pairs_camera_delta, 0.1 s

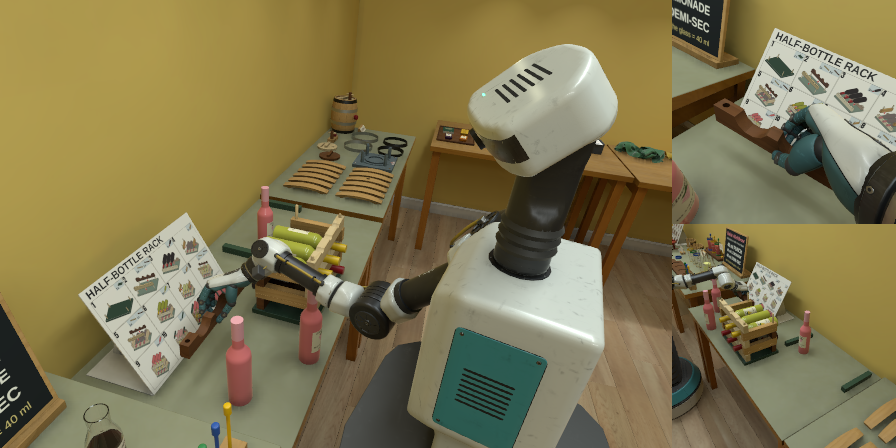R -312 233 1113, -30 94 13, -95 -30 -5, 19, tips 16 31 124, 21 66 125, 4 63 125, -12 60 121, -27 63 109. Base. Camera 902, 7 -87 -48

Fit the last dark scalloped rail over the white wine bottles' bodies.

position x=-5 y=-48 z=+8 rotation rx=+0.6 ry=-0.1 rz=+0.3 grip=-15 thumb thumb_x=+0 thumb_y=+24 thumb_z=-9 index index_x=+0 index_y=-13 index_z=-4 middle middle_x=+0 middle_y=-9 middle_z=-4 ring ring_x=+0 ring_y=-3 ring_z=-1
